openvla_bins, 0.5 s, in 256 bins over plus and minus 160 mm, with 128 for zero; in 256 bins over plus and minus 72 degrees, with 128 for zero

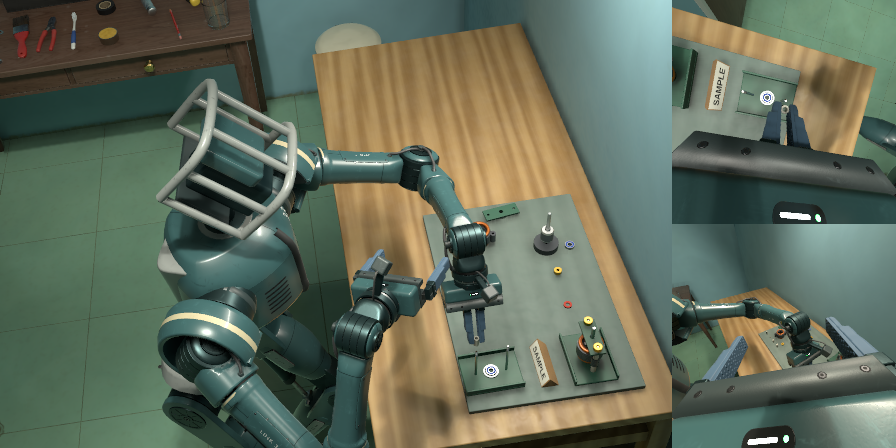R 129 64 1535, 45 -51 73, 87 9 -48, 110. L 277 222 1776, 14 91 39, -99 16 -2, 10. Base. Camera 1635, -10 -66 -75

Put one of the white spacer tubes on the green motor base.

128 128 128 128 128 128 255 127 135 124 128 128 128 15 128 128 128
